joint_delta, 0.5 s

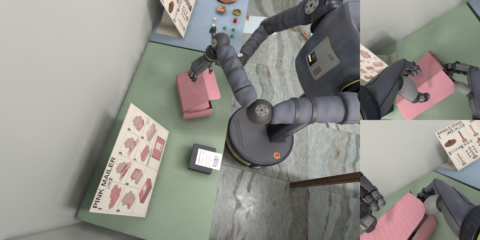R joints 11 38 -45 115 -35 -64 145, 553 -186 108, 79 42 -45, 51 -85 10, 0, tips 16 38 124, 21 54 126, 4 50 125, -12 45 120, -28 49 109. L joints 75 -2 -75 74 51 -94 71, 547 -106 179, -28 0 -96, -96 -2 28, 64, tips 15 -7 124, 21 -87 126, 4 -86 126, -12 -87 122, -27 -89 109. Torso joints 690. Base. Camera 696 470 973, -3 -38 -92, -100 6 1

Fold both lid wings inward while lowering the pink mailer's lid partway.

R458521506545484485503525t500487500i500513499m499516500r499522502l500518500 L509504463497520529517499t500500500i500500500m500500500r500500500l500501500 B500500500
